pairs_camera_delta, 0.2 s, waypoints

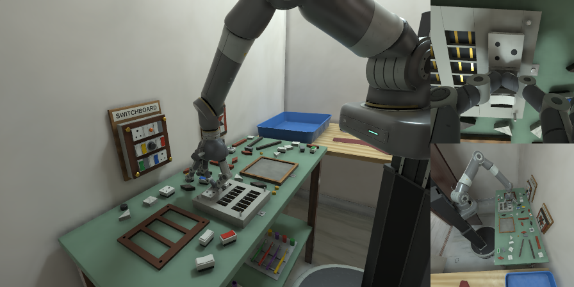R 1 145 806, 8 94 32, -78 -14 61, 0, tips 0 -12 171, 30 110 169, 0 7 174, -30 111 168. Base. Camera 1291, -8 -94 -33

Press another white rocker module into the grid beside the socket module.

position x=-1 y=+14 z=+7 rotation rx=+0.6 ry=-0.3 rz=+0.4 thumb thumb_x=+0 thumb_y=-2 thumb_z=+3 index index_x=+0 index_y=-3 index_z=+2 middle middle_x=+0 middle_y=+2 middle_z=+1 ring ring_x=+0 ring_y=-7 ring_z=+4 | base forward=+0 left=+0 turn_left=+0.0
